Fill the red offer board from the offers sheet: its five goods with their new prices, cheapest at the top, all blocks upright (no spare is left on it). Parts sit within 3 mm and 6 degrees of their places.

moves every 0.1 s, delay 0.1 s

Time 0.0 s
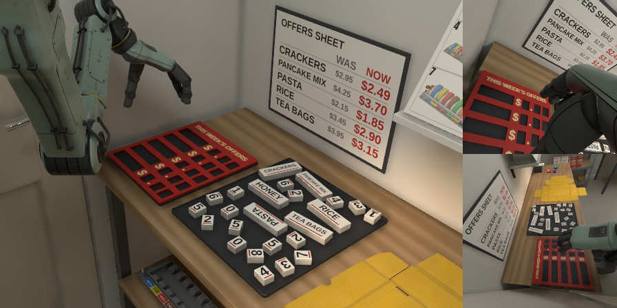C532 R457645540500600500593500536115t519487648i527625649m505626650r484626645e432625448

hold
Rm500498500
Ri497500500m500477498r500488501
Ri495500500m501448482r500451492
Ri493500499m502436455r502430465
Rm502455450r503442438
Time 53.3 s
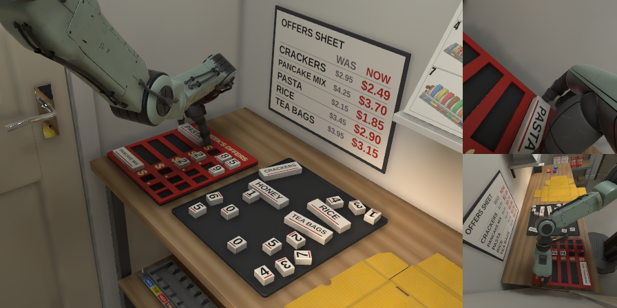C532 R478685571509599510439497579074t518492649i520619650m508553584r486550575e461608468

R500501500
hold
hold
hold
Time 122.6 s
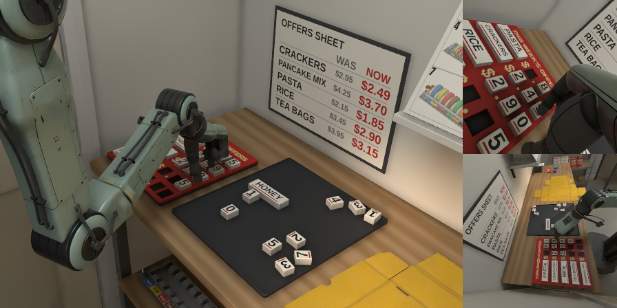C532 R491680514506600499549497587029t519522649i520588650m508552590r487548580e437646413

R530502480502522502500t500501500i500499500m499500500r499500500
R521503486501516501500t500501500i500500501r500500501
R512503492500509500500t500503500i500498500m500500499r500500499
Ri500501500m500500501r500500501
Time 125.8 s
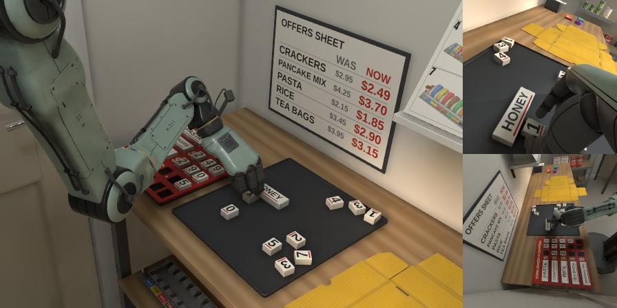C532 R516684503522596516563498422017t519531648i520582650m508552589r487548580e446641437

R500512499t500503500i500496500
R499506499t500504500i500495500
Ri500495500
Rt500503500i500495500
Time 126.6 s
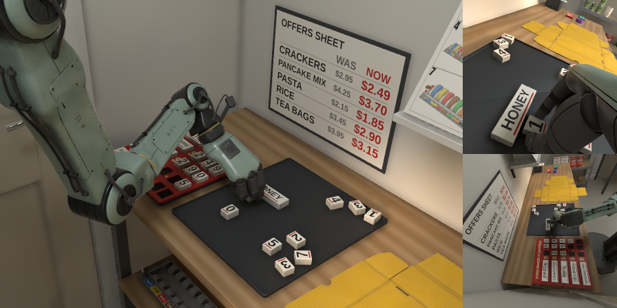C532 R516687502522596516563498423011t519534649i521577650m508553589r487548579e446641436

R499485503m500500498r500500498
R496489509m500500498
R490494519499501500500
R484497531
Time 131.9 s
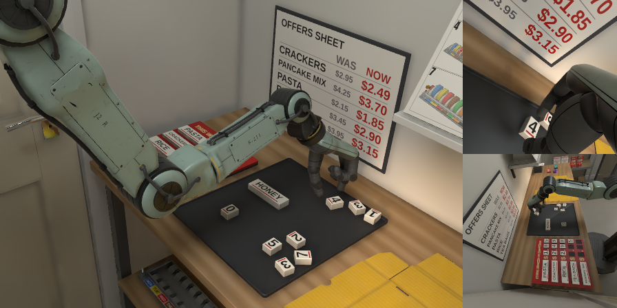C532 R565681497507599485589500545023t520527649i519586650m508552589r487548580e468635436

R539501474495478495500
R535502476496480495500
R527501482498486496500
R516502488499491497500
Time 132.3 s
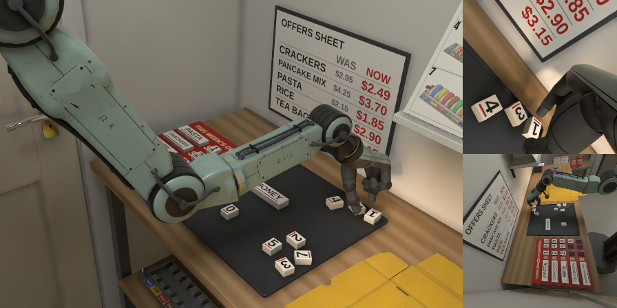C532 R582681485519597482571499570023t520527649i519586650m508552589r487548580e476633431

R507501495
hold
hold
hold
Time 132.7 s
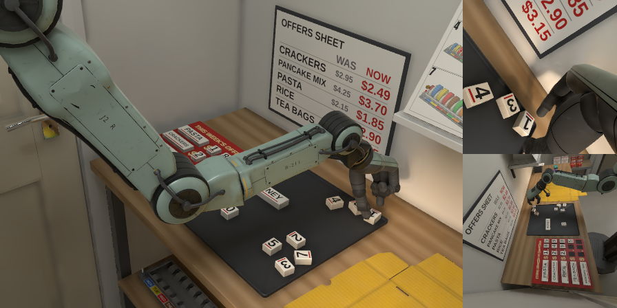C532 R585681483522596483567498574023t520527649i519586650m508552589r487548580e479633429

R504506503
R507512506
R506514505
R502514502t500502500i501496500
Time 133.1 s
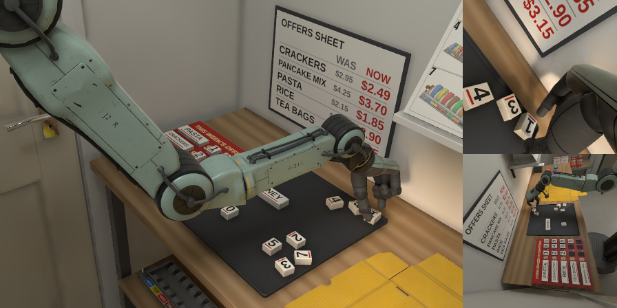C532 R587685485522596483567498574023t520527649i519586650m508552589r487548580e480631430

R500509500t500506500i501493500
Ri501493500
Rt500505500i501494500
R499499499t500501500i500495499
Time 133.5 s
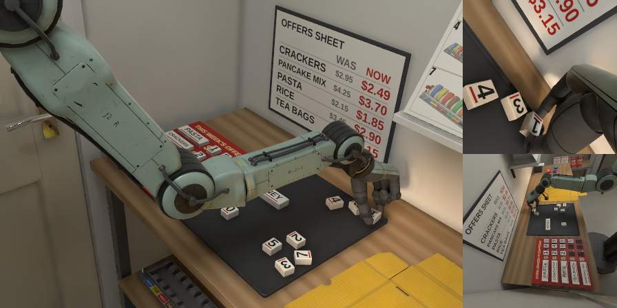C532 R587688485522596483567498574017t520531649i520581651m508552589r487548580e481631430

R500496500m500500499r500500498
R500492500t500502499m500500498
R500486500m500500497r500500498
R499484500i500498499r500500498
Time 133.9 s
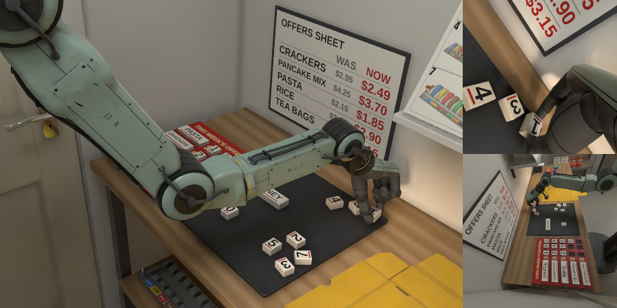C532 R587685485522596483567498574017t519529649i520579650m508553588r487548578e481631430

R497488500500496500500
R493494500500491500500
R487498499500484501500
R481499498500477501500
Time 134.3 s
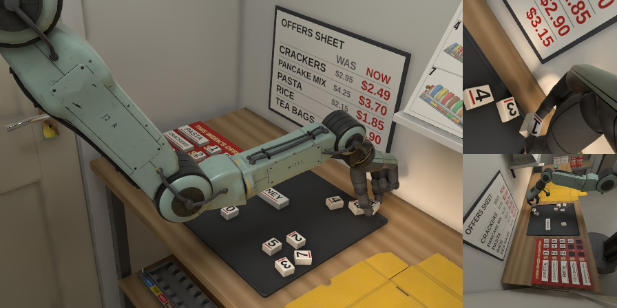C532 R585681485524596485560498580017t520530649i520580650m508553586r487548576e480632429

R476499498500472500500
R474499498500468500500
R473501498500466501500
R473501498500466502500
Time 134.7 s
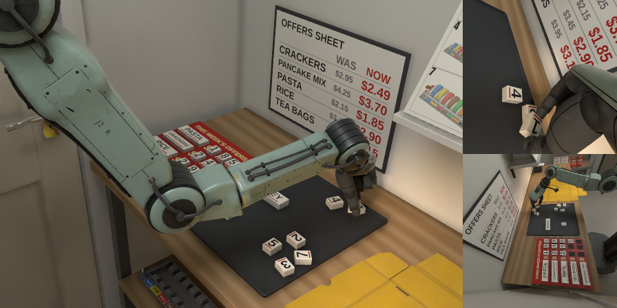C532 R574680485529596496519498598017t520530649i520580650m508553586r487548576e477634425

R475501498500468502500
R478502498500471501500
R484504498500478501500
R489506499500486502500
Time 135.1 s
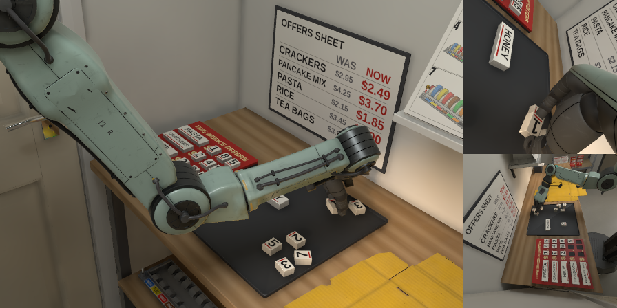C532 R563681485527596509473498596017t520530649i520580650m508553586r487548576e480633423

R494504500500493501500
hold
R500500500500499501500
hold
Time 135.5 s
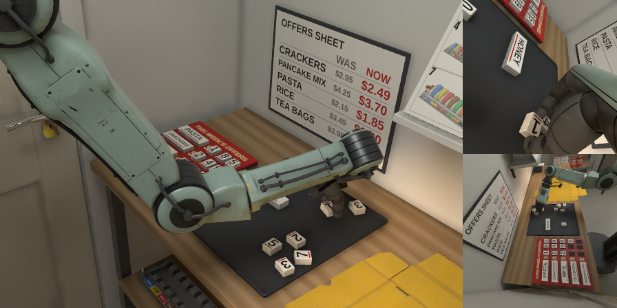C532 R561683485525596512464498593017t520530649i520580650m508553586r487548576e481632423

hold
R499509500498501501500
R499516501497502501500
R499514501
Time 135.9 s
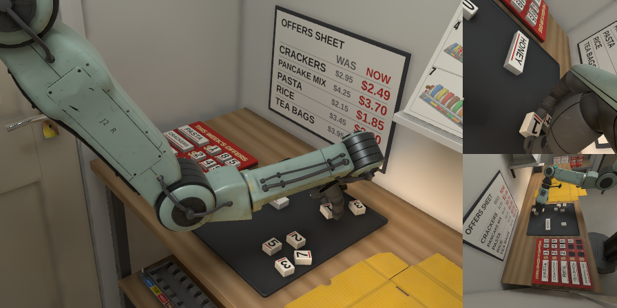C532 R561686485524597509465500594017t520530649i520580650m508553586r487548576e482632424

R500507501t500502500i500498500
R500503500t500501500i500499500
Rt500499500i500501500
hold
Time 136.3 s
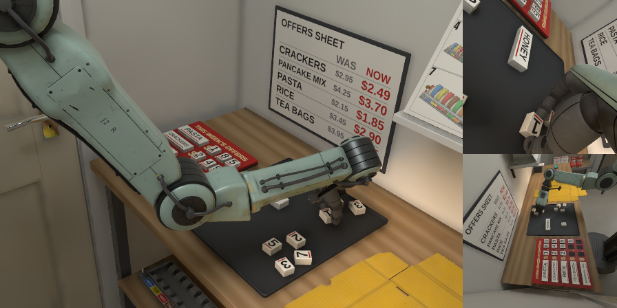C532 R561688486524597509465500594018t519529649i520580650m508553586r487548576e482632424

Rt500499500i500501500
Rt500499500i500501500
Rt500497500i499503500
Rt500497500i499503500
Rt500498500i499504500m500500502r500500502
Rt501500500
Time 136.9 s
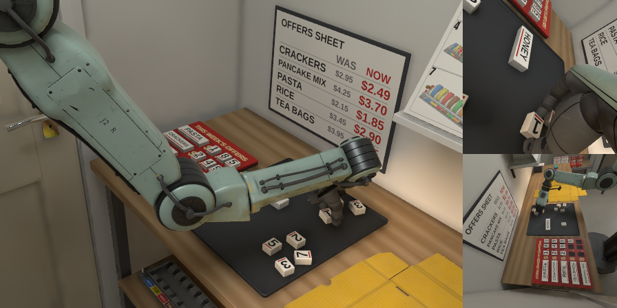C532 R561688485524597509465500594022t519526649i520583650m508553586r487548576e482632424

Rt500501500m500500502r500500503
Rm500500502
R500498500
R500492500
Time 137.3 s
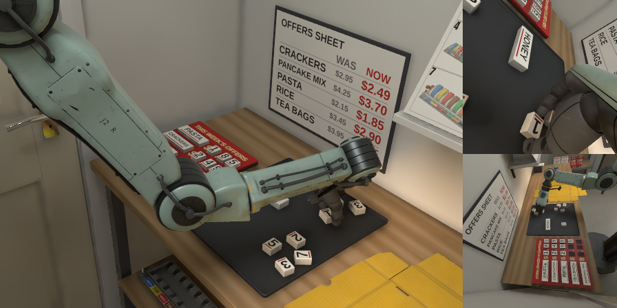C532 R561688486524597509465500594023t519527649i519586650m508552589r487548579e482632424

R500486500500501500500
R500485500500504500500
R499487501500509501500
R499491501500517502500
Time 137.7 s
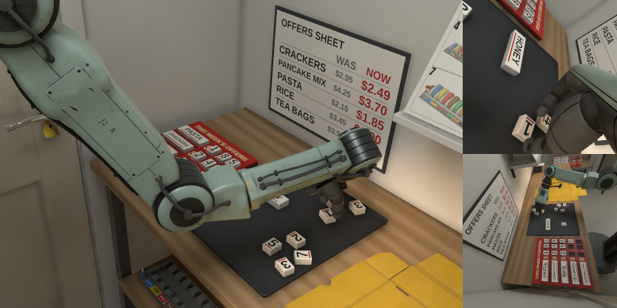C532 R561683485524597508469500595023t519527649i519586650m508552589r487548579e481632424

R500494502499524502500
R500498502499529502500
R500499502500532502500
R500500502501532502500
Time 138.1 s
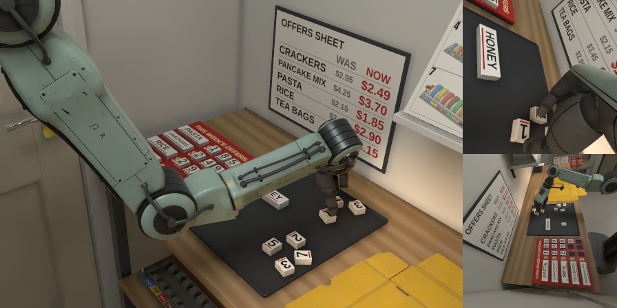C532 R561681486521598498508500600023t519527649i519586650m508552590r487548580e474636423

R500500502501532502500
R500500502501531501500
R500500502501531501500
R500500501501530501500
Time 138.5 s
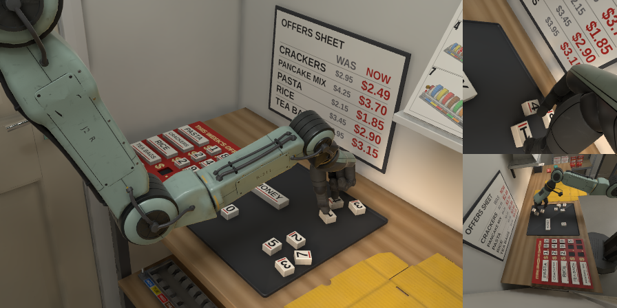C532 R561681486515598491554499584023t519527649i519586650m508552590r487548580e466639423

R500499501501530501500
R500500502502530501500
R500501502502530501500
R500501501501530501500
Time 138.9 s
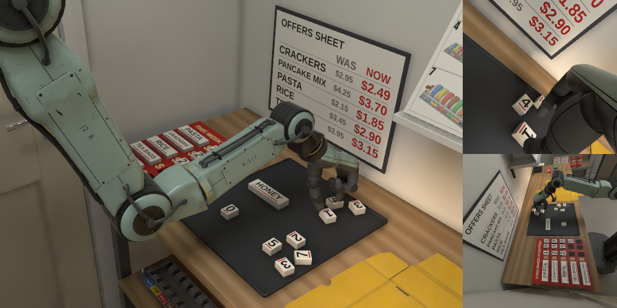C532 R560681487508599489587499550023t519527649i519586650m508552590r487548580e462640426

R501500501501531500500
R501500501502532500500
R500500500502533500500
R500500500502534500500
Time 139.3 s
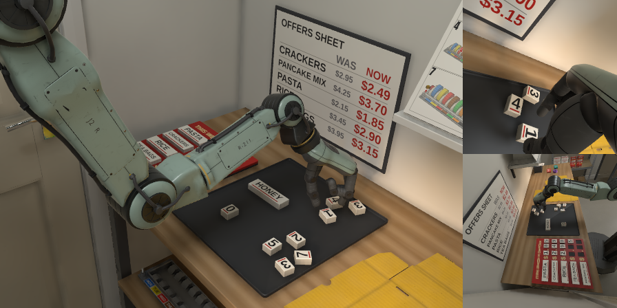C532 R560681487502600490600499503023t519527649i519586650m508552590r487548580e464638432

R500500501502536500500
R500500501502536499500
R499500501502536499500
R499500500502537499500
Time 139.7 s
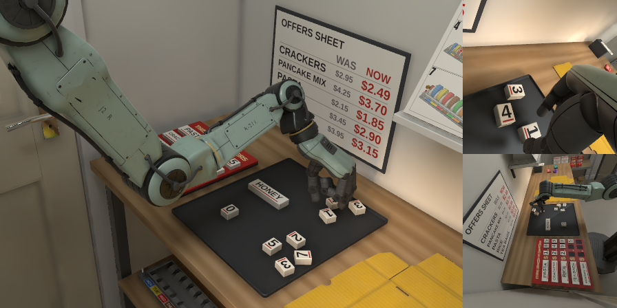C532 R560681487499600496583498444023t519527649i519586650m508552590r487548580e471631444

R499500501501536499500
R499500501500532499500
R500501500500527499500
R499502500500519499500
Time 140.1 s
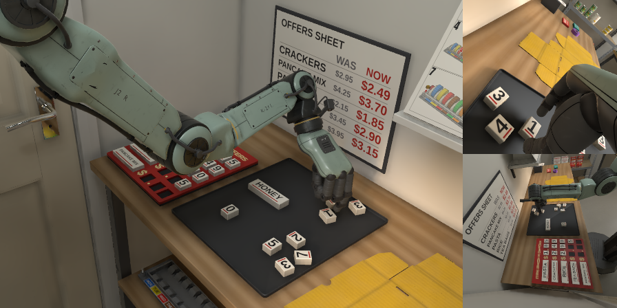C532 R560681488500600497550498414023t519527649i519586650m508552590r487548580e479623452

R499502500500512500500
R500502500500506500500
R500500499
hold
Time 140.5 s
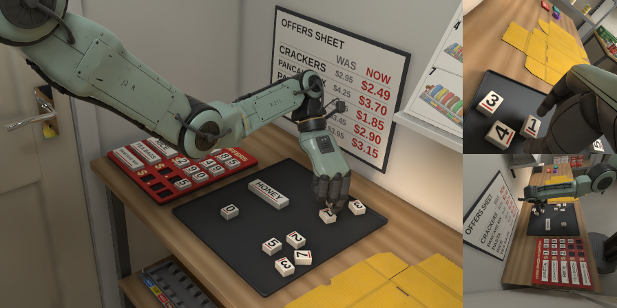C532 R560682488501600497536497407023t519527649i519586650m508552590r487548580e483618456

R500500500
hold
R500501499
R501506494
R502512491501499500500
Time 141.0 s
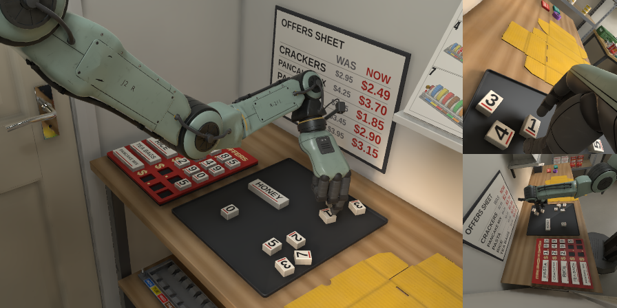C532 R560682487501600497536497407023t519527649i519586650m508552590r487548580e483618456

R501514494
R500513498t500503500i500496500
R500508500t500505500i501494500
R500503501t500505500i501494500
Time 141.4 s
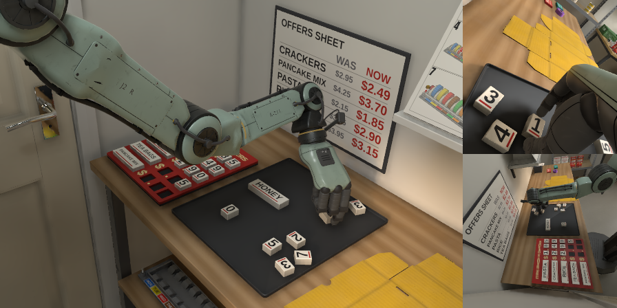C532 R560688485501600498537498407021t519528649i520584650m508552590r487548580e483619454

R500500500t500505500i501494500
R500498500t500501499i500497499
R500495500t500501499i500497499m500500498r500500499
R500491500r500500498
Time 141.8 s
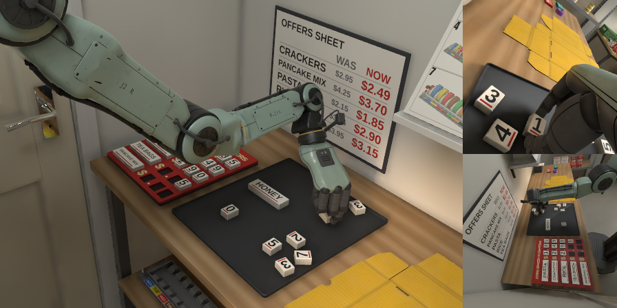C532 R560688485501600498537498407017t519530649i520580650m508552590r487548579e483619454

R500487500m500500497r500500497
R499484500500499500500
R493487502499496500500
R485492504499492500500
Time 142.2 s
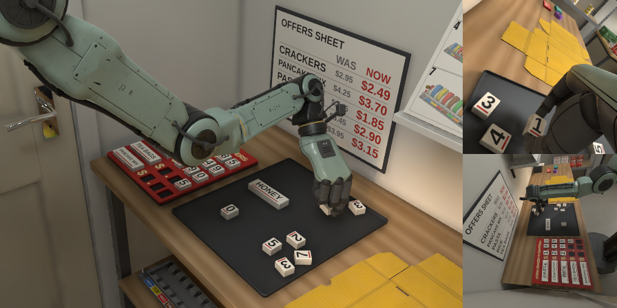C532 R559681486501600498539498408017t519530648i520580650m508553586r487548577e481621453

R474496508500485500500
R465498511500480501500
R457499513500476500500
R451500515500472500500
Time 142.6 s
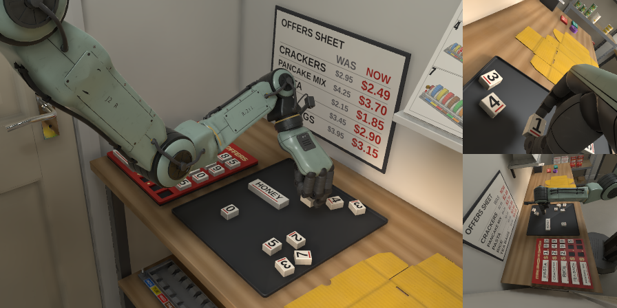C532 R547680490501600498560498420017t519530648i520580650m508553586r487548576e471629449

R447501516500469500500
R444501517500467500500
R441501518500467501500
R441501518500466501500
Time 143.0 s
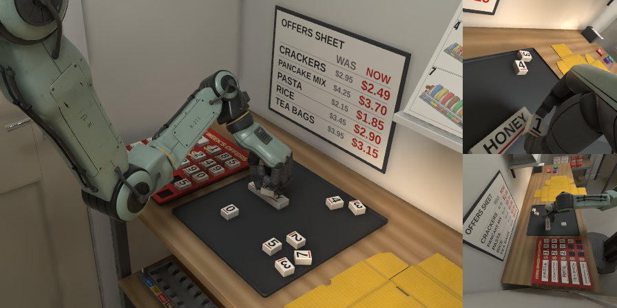C532 R524680498502600499590497457017t519530648i520580650m508553586r487548576e452639437

R441501518500466501500
R441501518501466501500
R441501519501466501500
R441501519500466501500
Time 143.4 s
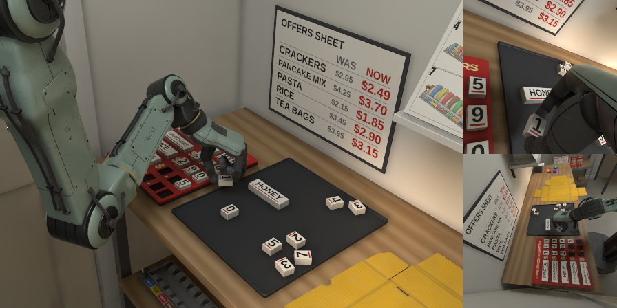C532 R498680507503600499600497508017t519530648i520580650m508553586r487548576e440644424

R444501518500467501500
R450502516501471502500
R461504512501477502500
R473506508501484501500
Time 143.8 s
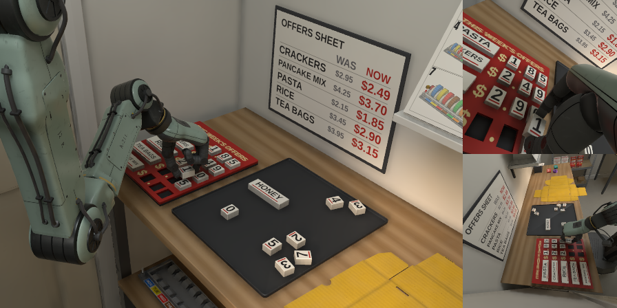C532 R475680516503600500586498552017t519530648i520580650m508553586r487548576e435646415

R484505505501491501500
hold
R499501501500499501500
hold
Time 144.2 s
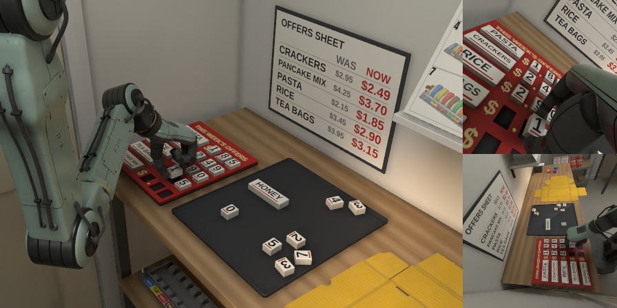C532 R469682518502600501579498561017t519530648i520580650m508553586r487548576e434646412

hold
R501505500501501501500
R501510501
R501510501
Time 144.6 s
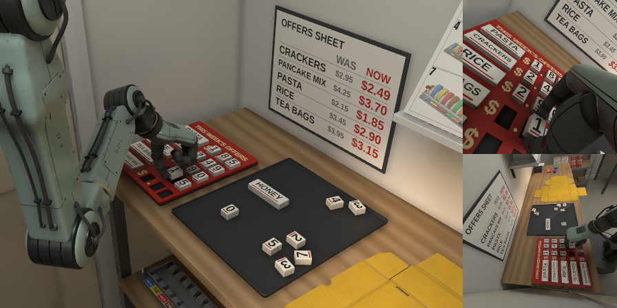C532 R469684518501600502579498561017t519530648i520580650m508553586r487548576e434646412

R501507500
hold
hold
R500501500
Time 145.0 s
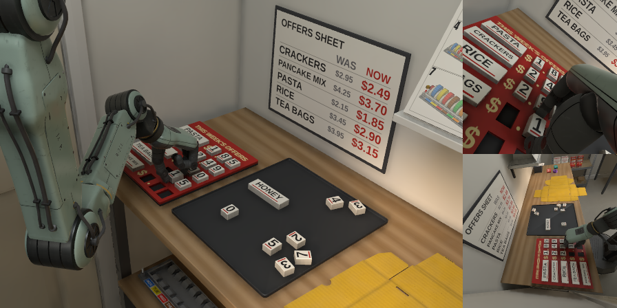C532 R470686518501600502579498561017t519530648i520580650m508553586r487548576e434646412

hold
Rt501502500i500499500
Rt500501500
Rt500499500i500501500
hold
Rt500498500i500501500
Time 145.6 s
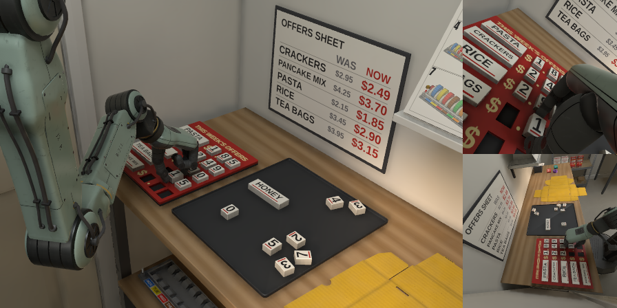C532 R470686518501600502579498561018t519530648i520581650m508553586r487548576e434646412

Rt500498500i500502500
Rt500497500
Ri499503500
R499501500t500497500
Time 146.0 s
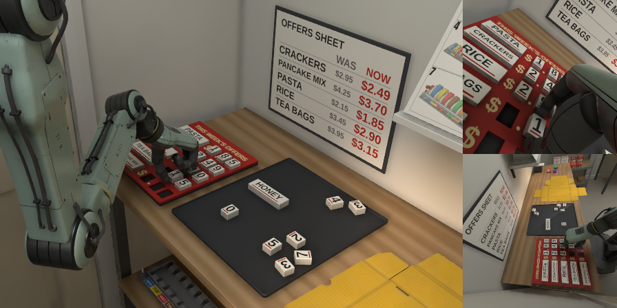C532 R470686518501600502579498561019t519528648i520581650m508553586r487548576e434646412

R498500499t500496500i499505500
R498498498i499505500
R499493499i499504500
R501488500500501500500t500501500
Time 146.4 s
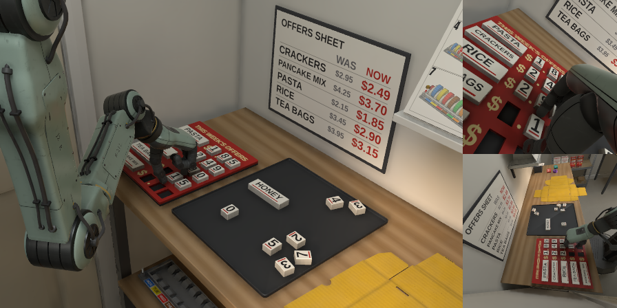C532 R469685518501600502579498561025t519525648i520585650m508553586r487548576e434646411

R507489499500503501500t500503500i500499500
R515493497501507501500i500499500m500500502r500500502
R528496495502514501500t500501501
R541497493504521502500m500500502r500500502
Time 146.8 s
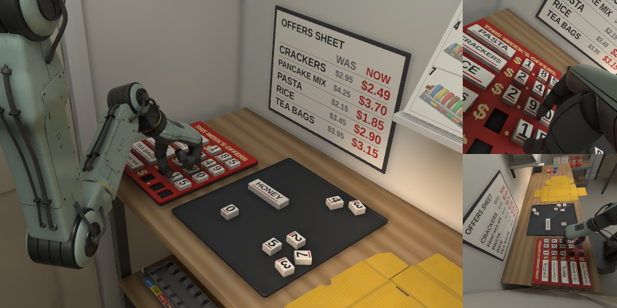C532 R474681517500600503584498554023t519527648i519586650m508552587r487548577e434646413

R551499491505526502500m499500502r500500502
R557500490506529502500
R560500489506530501500
R560499489506530500500
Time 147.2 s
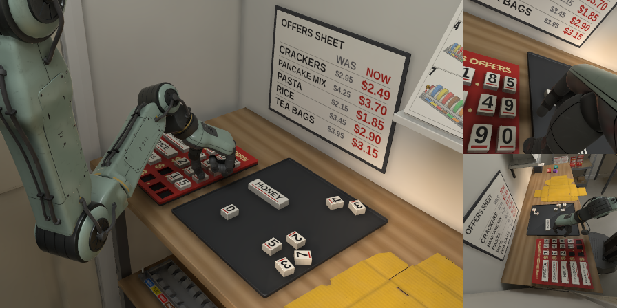C532 R497681512499599512599499516023t519527649i520586650m508552589r487548580e437645417

R560500489506530499500
R560500489506531498500
R559500489506531497500
R559500490506531496500
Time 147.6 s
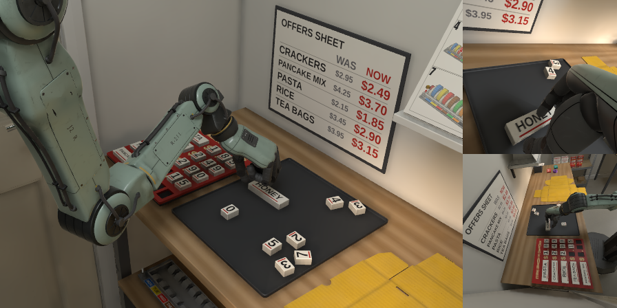C532 R523681506507598520595499470023t519527649i520586650m508552589r487548580e444643426

R558500490505531496500
R558500491505530496500
R556499492504529495500
R552499492503527494500
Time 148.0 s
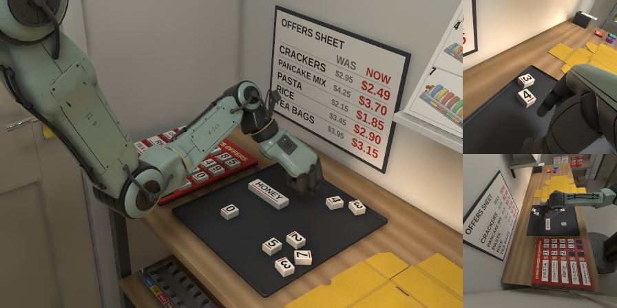C532 R550681501522595522572499430023t519527649i520586650m508552589r487548580e457638438

R546500493503524495500
R540501494502521496500
R534501495501518496500
R525502496501514496500
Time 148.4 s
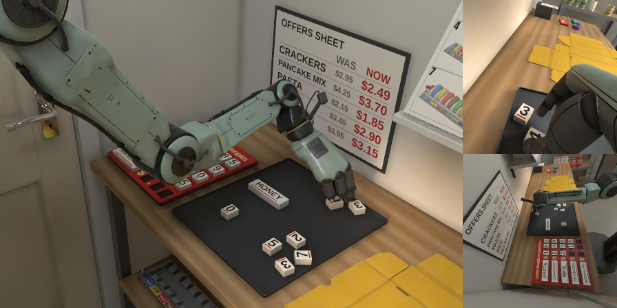C532 R570681496535593515543498410023t519527649i520586650m508552589r487548580e473627450

R516502497501509498500
R507500499
hold
hold
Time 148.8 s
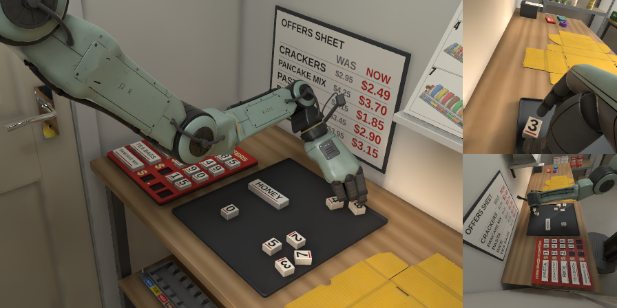C532 R576682495538592511532498405023t519527649i520586650m508552589r487548580e481620455

hold
R502501499
R504502497
R506502495
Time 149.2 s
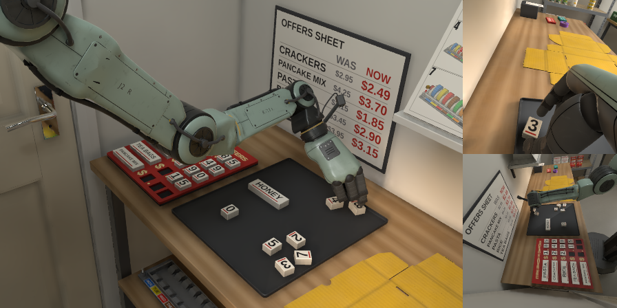C532 R576682495539592512533498406023t519527649i520586650m508552589r487548580e481620455

R505503495
R503507497
R501511499
R500511500
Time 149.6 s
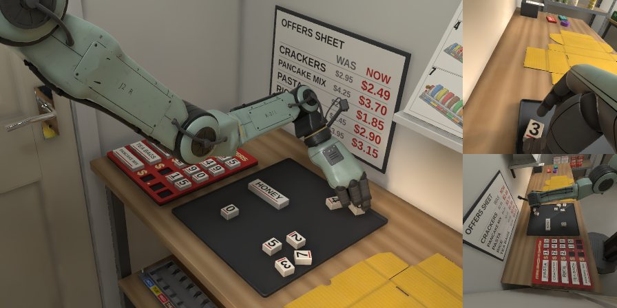C532 R578685493538592512533498406023t519527649i520586650m508552589r487548580e482620455

R500510500t500503500i500498500
R500506500t500506500i500495500
R500502500
Rt500505500i500495500
